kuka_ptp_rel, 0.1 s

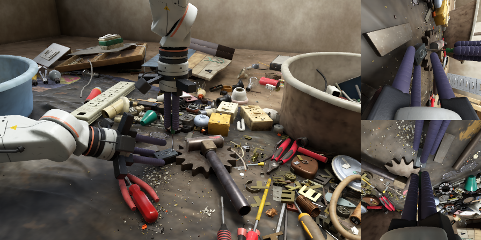R joints 110 -6 11 62 4 -56 10, 730 -103 104, 0 1 -100, -37 93 0, 10. L joints 32 21 119 86 -164 -30 -49, 697 -77 32, 70 -56 -44, 35 -27 90, 40. Torso joints 30. Camera 186 -320 388, 85 31 -42, 35 -94 2

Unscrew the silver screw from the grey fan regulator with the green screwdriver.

R: PTP_REL {A1 -0.17, A2 0.87, A3 1.79, A4 0.21, A5 -3.13, A6 0.03, A7 -8.78}
R: GRIP(1.4)
L: GRIP(28.3)
